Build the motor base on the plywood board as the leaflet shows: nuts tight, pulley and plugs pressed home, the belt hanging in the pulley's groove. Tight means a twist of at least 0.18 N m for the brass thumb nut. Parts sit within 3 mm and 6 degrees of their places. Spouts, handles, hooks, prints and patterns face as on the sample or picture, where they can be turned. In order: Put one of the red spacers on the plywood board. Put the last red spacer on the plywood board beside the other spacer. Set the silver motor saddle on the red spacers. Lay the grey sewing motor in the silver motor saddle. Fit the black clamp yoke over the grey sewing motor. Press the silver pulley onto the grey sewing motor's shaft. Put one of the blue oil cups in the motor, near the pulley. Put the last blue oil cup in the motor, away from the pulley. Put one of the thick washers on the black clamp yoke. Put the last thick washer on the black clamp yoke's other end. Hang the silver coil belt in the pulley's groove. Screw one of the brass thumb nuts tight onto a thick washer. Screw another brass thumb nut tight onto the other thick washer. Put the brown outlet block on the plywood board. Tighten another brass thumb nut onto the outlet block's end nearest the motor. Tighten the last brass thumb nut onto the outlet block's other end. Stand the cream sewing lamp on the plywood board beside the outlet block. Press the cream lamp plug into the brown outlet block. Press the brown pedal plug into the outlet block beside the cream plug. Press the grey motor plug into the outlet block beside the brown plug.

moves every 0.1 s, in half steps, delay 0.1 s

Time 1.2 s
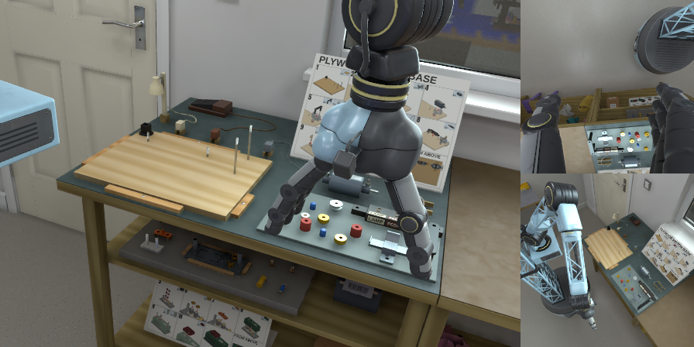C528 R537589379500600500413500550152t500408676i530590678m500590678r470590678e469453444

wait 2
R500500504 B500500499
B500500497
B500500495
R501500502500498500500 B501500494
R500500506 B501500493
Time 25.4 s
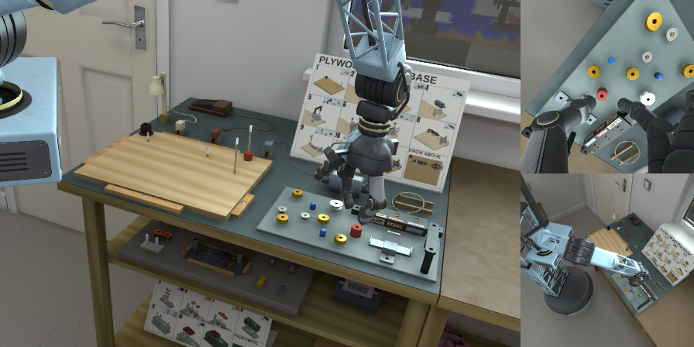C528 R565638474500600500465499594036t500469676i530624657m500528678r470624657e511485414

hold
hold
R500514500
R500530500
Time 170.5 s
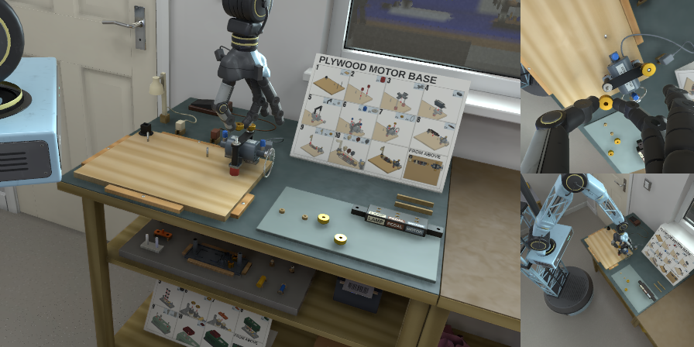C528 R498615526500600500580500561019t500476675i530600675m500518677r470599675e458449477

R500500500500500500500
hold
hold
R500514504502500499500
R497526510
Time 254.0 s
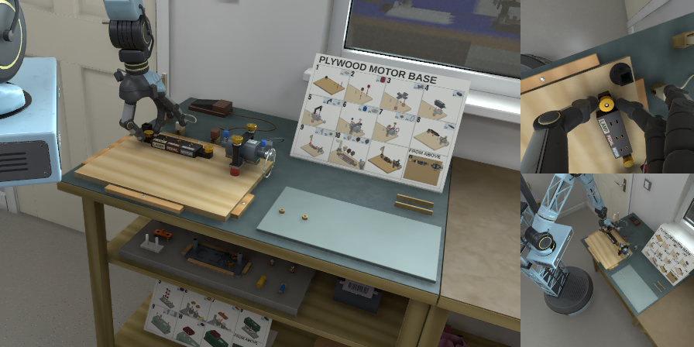C528 R435644565511599511566484573029t500473675i530603673m500525678r470600674e412468518

R499474498500470500500i500512491r500515489e536478477
R501486497500444500500i500508493r500512491e556486479
R504498499500432500500i500505496r500508493e571494482
R503498501500432500500i500503498r500504496
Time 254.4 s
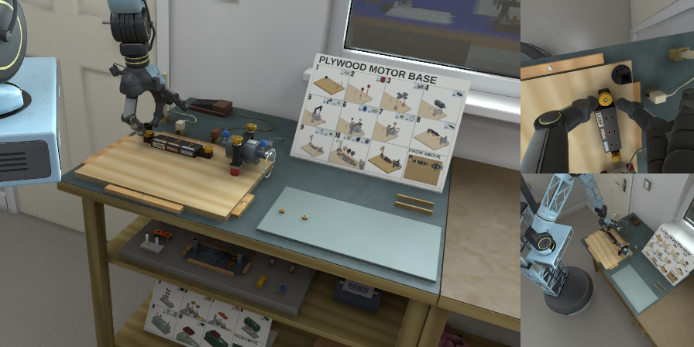C528 R435639564508599513549484586030t500472676i530622659m500526678r470620661e419463513

R502500499498432501500i500503497
R502500499499436503500i500503497
R502510499501460502500
R502520499501486502500r500501500
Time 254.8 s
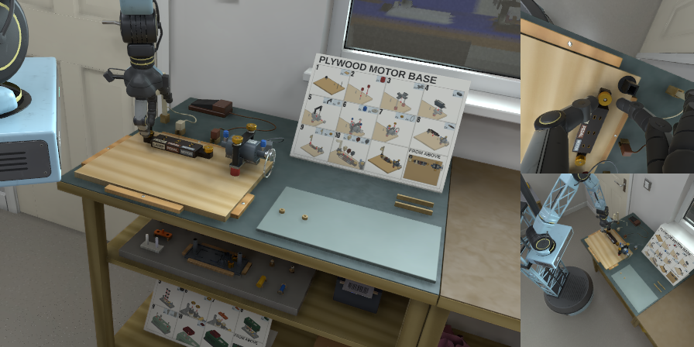C528 R435639565501599515501485599030t500472676i530624658m500526678r470624657e434464510

R497524499
R500520500
R502510499
hold
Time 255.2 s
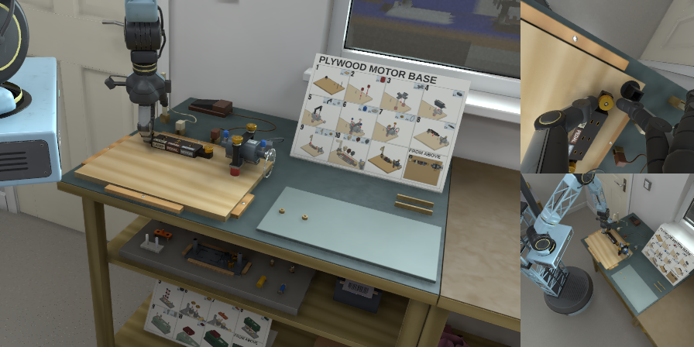C528 R435644565499599516495484599030t500473676i530625657m500526678r470625656e437467512

hold
Rt500499500
hold
Rt500504500m500496500
Rt500505500m500495500
Rt500501500m500495500
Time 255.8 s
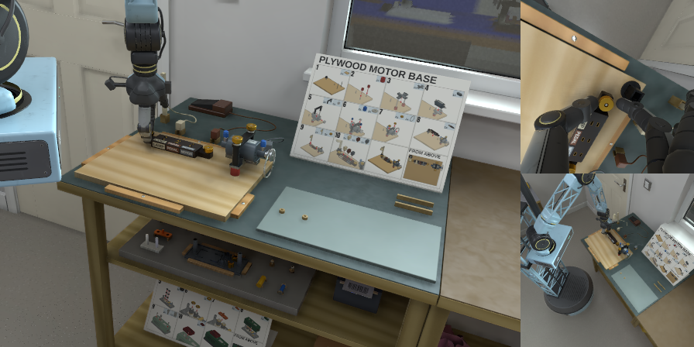C528 R435644565499599516495484599029t500473676i530625657m500525678r470625657e437468512

R500500500t500499500m500495500
Rt500506498i500499501m500493497
Rt500518494i500494505m500477490r500496503
Rt500528488i500493506m500463480r500493506
Rt500524490i500492506m500467484r500493506
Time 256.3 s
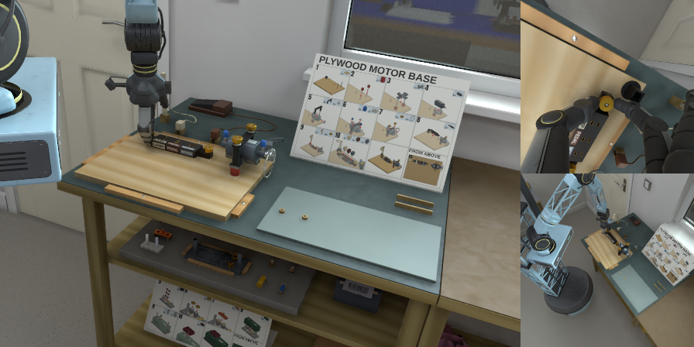C528 R435644565499599516495484599021t500475676i530623658m500520678r470624658e437468512

R500500500500516500500t500518493i500492506m500475489r500492506
R500498500500544500500t500513495i500492506m500481492r500492506
R498498501502562499500t500516494i500492505m500476490r500492506
R498498501502568499500t500519493i500492505m500472487r500492505
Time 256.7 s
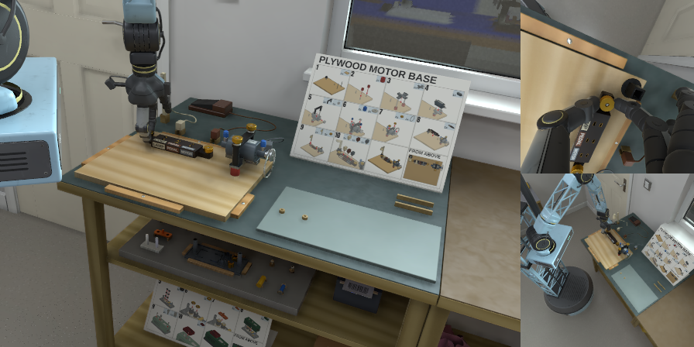C528 R436644564501599515510485598020t500477675i530613666m500520678r470614666e433467513

R498498501500554500500t500522491i500492505m500468484r500492505
R501498502500528500500t500524489i500492505m500464481r500493504
Rt500527488i500492505m500460478r500493504
Rt500529487i500493503m500459477
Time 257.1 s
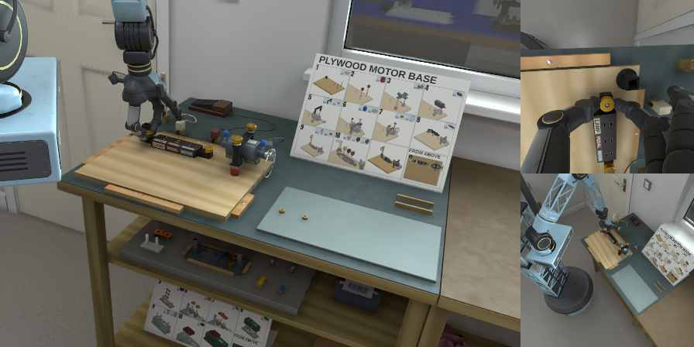C528 R435644564506599514544485588019t500477675i530603672m500519677r470605672e422467516

Ri500496502r500496502
R500498500502510499500i500497501r500497501
R500498500502524499500
R501498502500524500500i500498501r500497501
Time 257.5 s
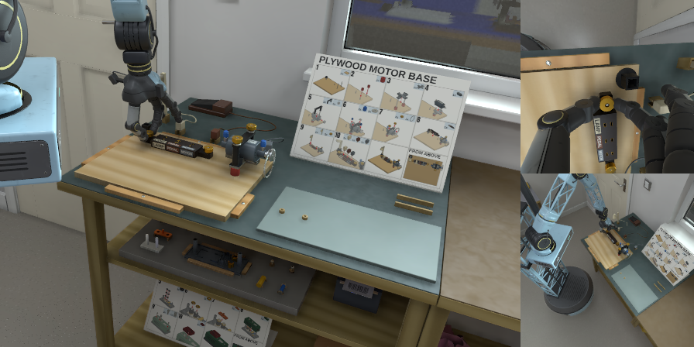C528 R435644564507599514547485587019t500477675i530597676m500519677r470599675e421467516

R501498502500514500500t500528487r500497501
hold
hold
R500498500502518499500
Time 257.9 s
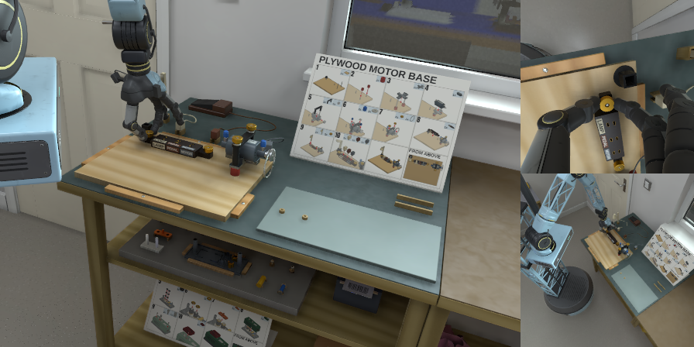C528 R435644564508599512555485582018t500477675i530595676m500519677r470595676e418467517

R500498500502530499500
R501498502502522499500
hold
R502498499500504500500
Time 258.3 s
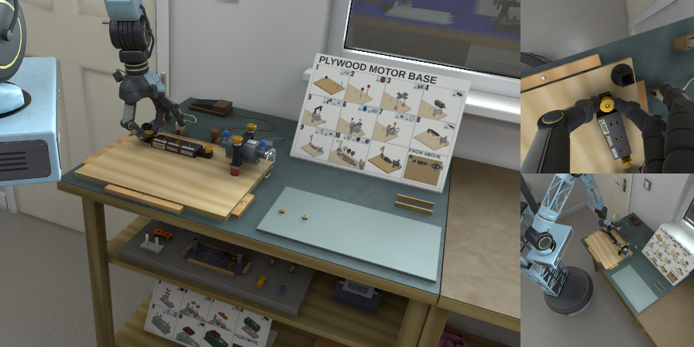C528 R435644565510599512565484575019t500477675i530595676m500519677r470595676e414467518

hold
hold
Rt500522491m500467484
Rt500508498m500488496
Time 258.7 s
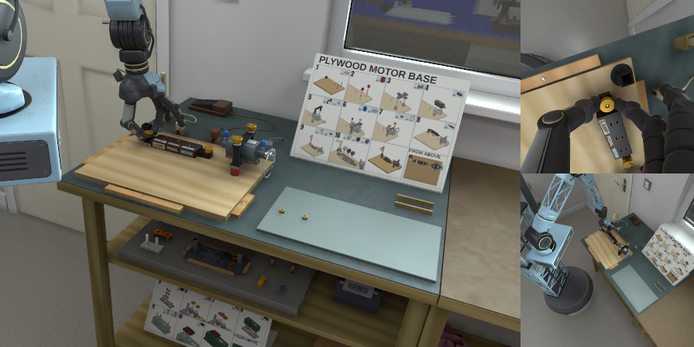C528 R435644565510599511565485574019t500477675i530595676m500520678r470595676e414468518

Rt500499500m500500501
Rm500501500
R502500499t500500499
Rt500500499m500500499
Rt500498499m500502499
Rm500503499
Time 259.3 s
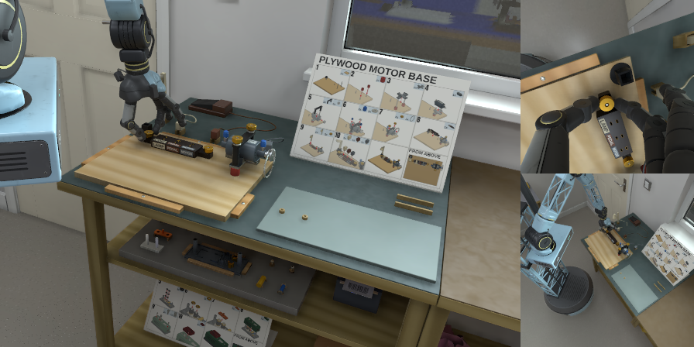C528 R435644564510599511566485573025t500474676i530595676m500522678r470595676e414467518

Rt500498500
Rt500499500m500501500
Ri500510495m500501500r500510495
Ri500517491m500501501r500519489
Rt500500501i500517490r500520488
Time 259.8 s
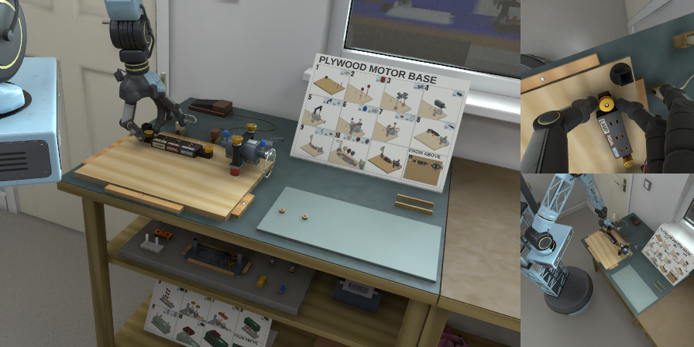C528 R435644565510599511566484573029t500472675i530597676m500524677r470597675e414467518

Ri500515490r500518488
Ri500512491m500501500r500511492
R500496500t500498500i500510492m500502500r500507494
R500478500i500507494
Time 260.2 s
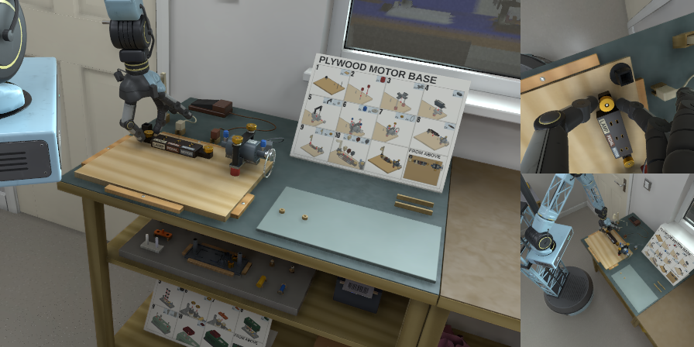C528 R435644565510599511566484573030t500472676i530618663m500525678r470621661e414467518

R499454498r500503498
R501426497
R502406499
R501398504499496498500
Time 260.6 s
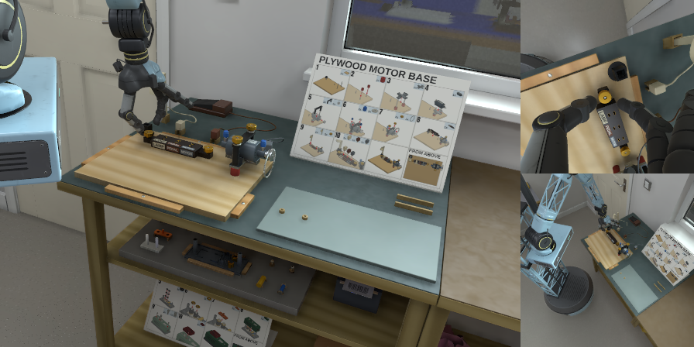C528 R435635564510599512566484573034t500470676i530624657m500527678r470625657e413461512

R499402509500490496500r500502498
R498424522500472489500
R499450535498456484500
R501472545498446479500
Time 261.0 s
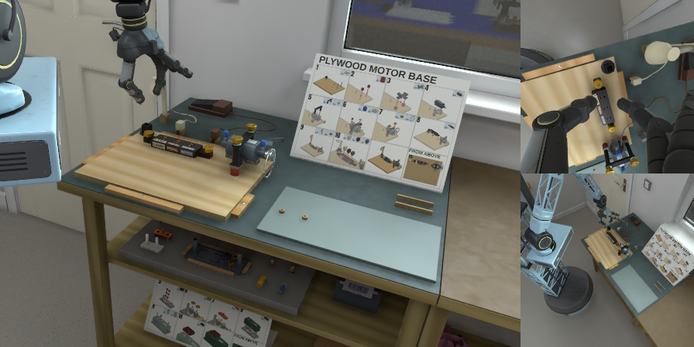C528 R435615567513598514558481580034t500470676i530624657m500527678r470623659e410448499

R502486549499442477500
R502490547499442477500
R500492548499440477500
R502492547501440476500
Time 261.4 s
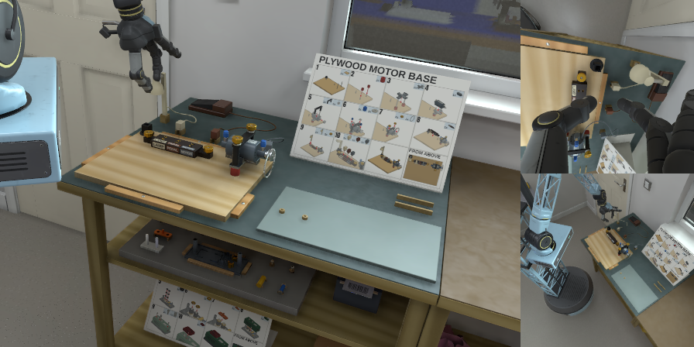C528 R436611577522596520516477596034t500470676i530624657m500527678r470623659e405449500

R502490547501442476500
R502488547500442478500
R503490546500442478500
R505492545502442478500
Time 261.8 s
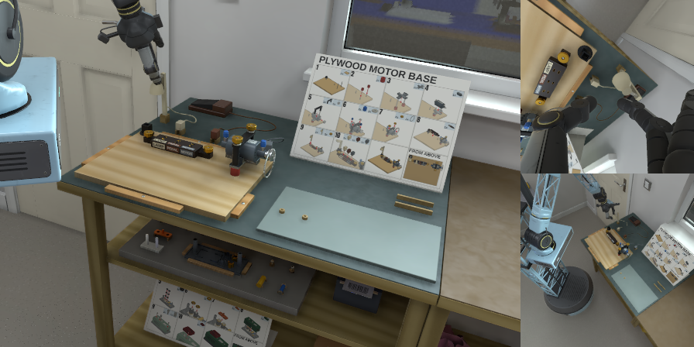C528 R436608588526592530469478593034t500470676i530624657m500527678r470623659e401451502

R501492545501440476500
R500490548501440476500
R504490548502442478500
R505490545500442478500
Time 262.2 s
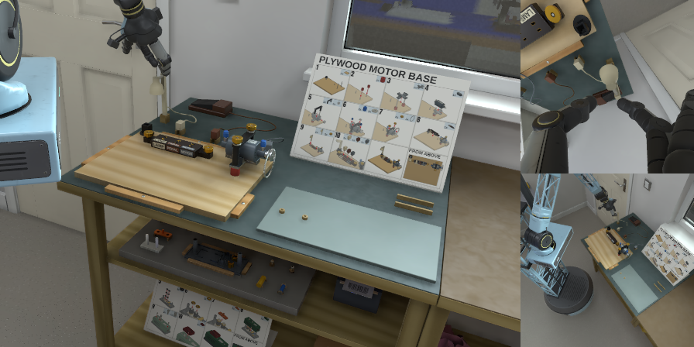C528 R437606599525587543425489565034t500470676i530624657m500527678r470623659e397453505

R504496542500446478500
R503512529501462487500
R500528515501482493500
R502524506
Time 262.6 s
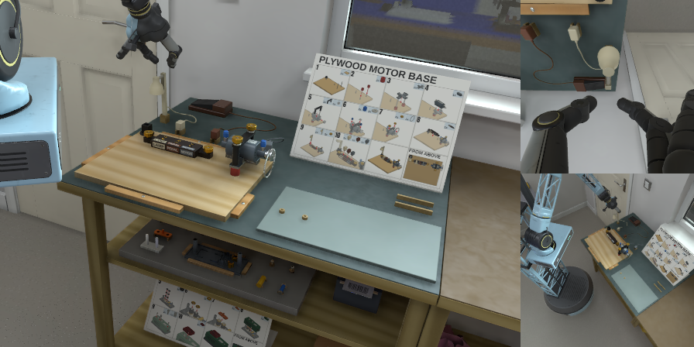C528 R438607607520584550407499537034t500470676i530624657m500527678r470623659e396456508

hold
hold
R501498497500500500500
hold
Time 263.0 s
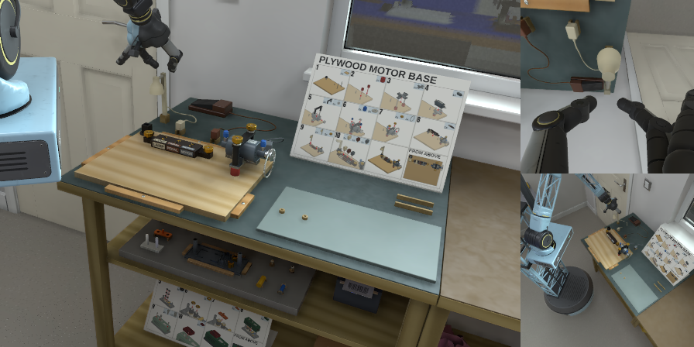C528 R438610607520584551407500536034t500470676i530624657m500527678r470623659e391459511

hold
hold
hold
R501514497
R500530496
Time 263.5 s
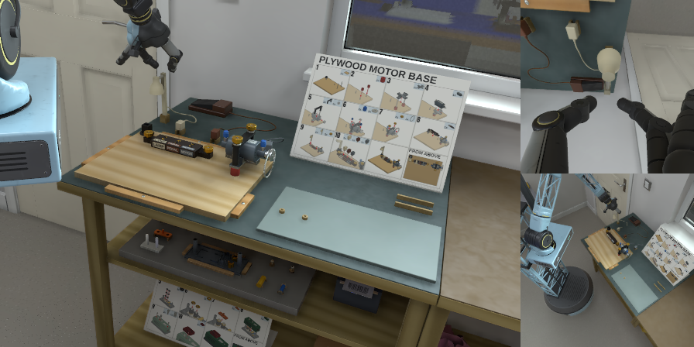C528 R438610607520584551407500535034t500470676i530624657m500527678r470623659e390460511

R499538498
R497538499
R501530497
R502520499
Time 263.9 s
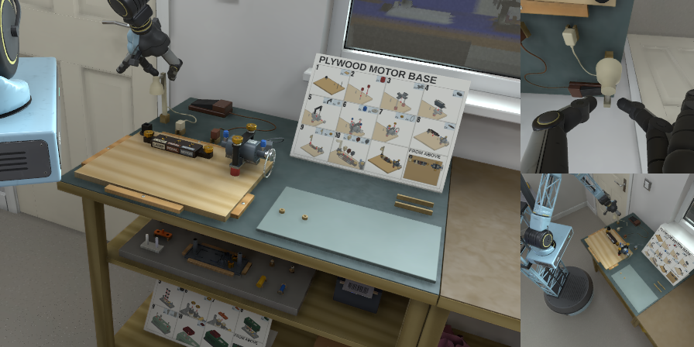C528 R438617607519584551406500535034t500470676i530624657m500527678r470623659e385466515

R500510500
hold
hold
hold
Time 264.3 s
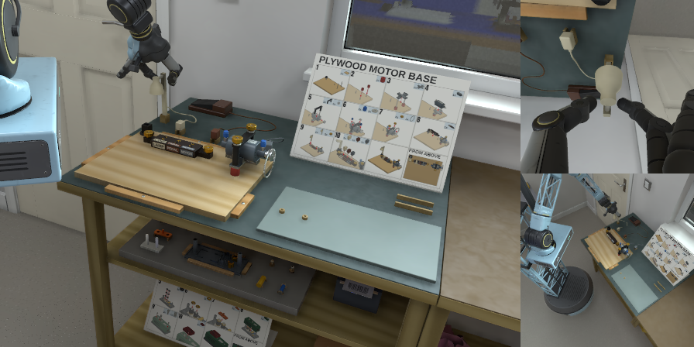C528 R438620607520584551407500536034t500470676i530624657m500527678r470623659e383468517

Rt500502500m500498500r500502498
Rt500505500m500495500
Rm500495500
Rt500505500m500495500
Rt500505500m500495500
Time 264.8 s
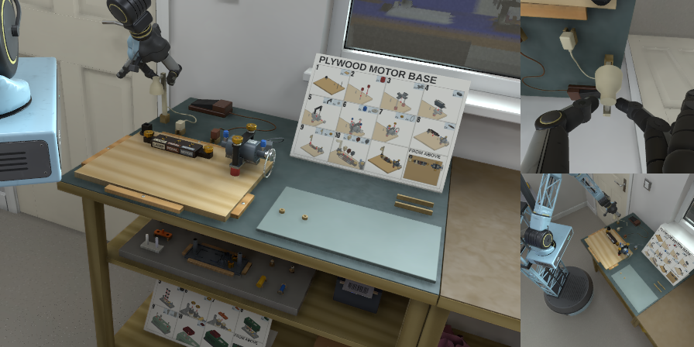C528 R438620607520584551407500536025t500474676i530624657m500523678r470622659e383468517

Rt500505500m500495500
Rt500505500m500495500
Rt500505500m500495500
Rt500505500m500495500
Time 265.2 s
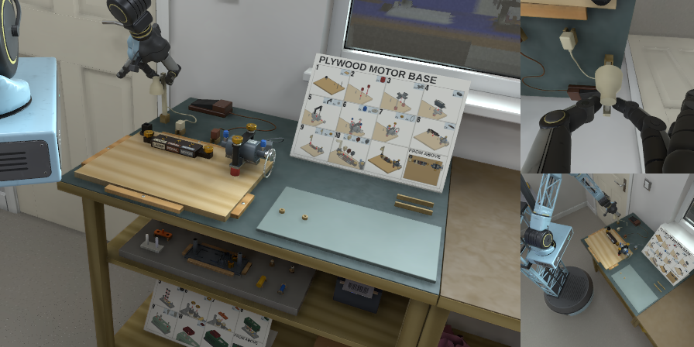C528 R438620607520584551407500536014t500480676i530624657m500517678r470622660e383468517

Rt500505500m500495500
Rt500501500m500498499
Rt500510496i500498501m500483492r500501499
Rt500521490i500495504m500467482r500497502
Rt500528484i500493506m500458473r500494505
